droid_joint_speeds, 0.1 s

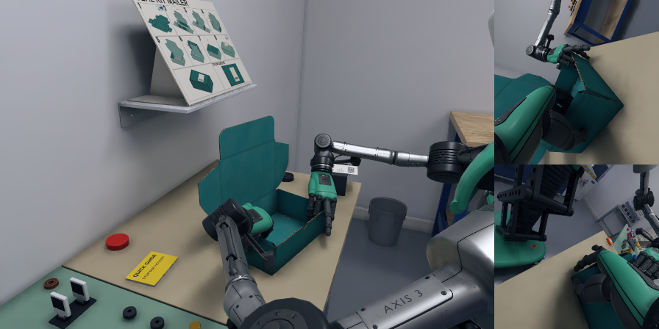R joints 54 30 -47 70 94 -99 -105, 479 -128 18, 4 17 -99, -68 72 9, 51, tips 15 53 118, 20 86 127, 4 153 102, -12 57 121, -25 61 109. L joints 53 55 -61 98 106 -41 -81, 521 120 51, 44 -23 -87, 6 97 -23, 32, tips 15 -25 124, 21 -73 125, 4 -70 125, -12 -68 122, -27 -70 109. Torso joints 291. Base. Camera 66 636 521, 63 -69 -37, -74 -68 1

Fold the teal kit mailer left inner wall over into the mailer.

[0.00, 0.00, 0.00, 0.00, 0.00, 0.00, 0.00, 0.62, 0.000, 0.000, 0.000, 0.000, 0.000, 0.000, 0.000, -0.034, 0.041, 0.000, 0.000, 0.000, 0.000, 0.000, 0.000, 0.07, -0.01, -0.11, 0.04, -0.30, 0.05, 0.29, 0.86, 0.001, -0.021, -0.005, 0.000, 0.000, 0.000, 0.000, 0.009, -0.005, 0.000, 0.000, 0.000, 0.000, 0.000, 0.000, 0.000, 0.000, 0.000, 0.00]
